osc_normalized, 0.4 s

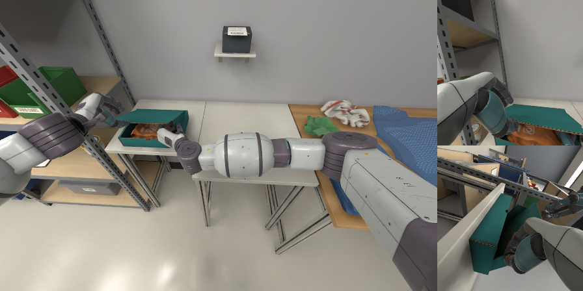R 765 191 102, 97 -7 -24, 10 98 14, 0, tips 22 50 152, 30 67 153, 6 70 154. L 698 361 211, 58 -21 -79, -76 -48 -43, 40, tips 21 -28 153, 30 -88 155, 5 -89 155. Base. Head 0 48. Camera 216 0 584, 67 0 -74, 0 -100 0

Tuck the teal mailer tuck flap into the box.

[0.000, 0.000, 0.000, 0.000, 0.000, 0.000, 1.00, 0.000, 0.000, 0.000, 0.000, 0.000, 0.000, 0.000, 0.000, 0.000, 0.175, -0.129, 0.064, 0.261, 0.151, -0.235, 0.24, -0.001, 0.011, 0.000, 0.000, -0.016, 0.000, 0.000, -0.012, 0.000, 0.000, 0.000, 0.000, 0.000, 0.000]
